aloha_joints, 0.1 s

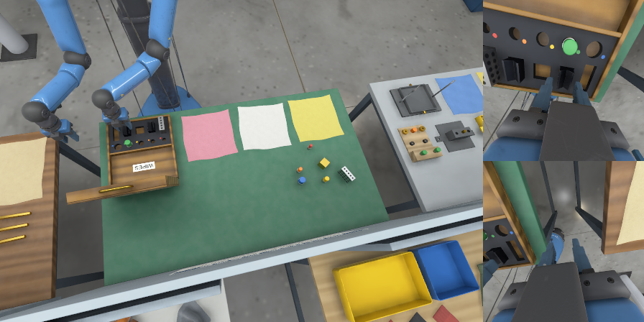R joints 18 11 100 0 -111 -19, 475 -347 112, 0 0 -100, 2 -100 0, 35. L joints -44 23 78 0 -100 45, 437 -129 84, 0 0 -100, 1 -100 0, 42. Torso joints 801. Base. Camera 1065 226 1166, -32 13 -94, 20 98 7
[-0.768, 0.403, 1.353, 0.001, -1.754, 0.782, 0.44, 0.319, 0.195, 1.743, -0.001, -1.937, -0.338, 0.37, 0.801, 0.000, 0.000, 0.000]

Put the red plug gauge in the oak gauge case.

[-0.733, 0.373, 1.452, -0.016, -1.812, 0.760, 0.44, 0.318, 0.195, 1.744, -0.002, -1.938, -0.337, 0.37, 0.801, 0.000, 0.000, 0.000]
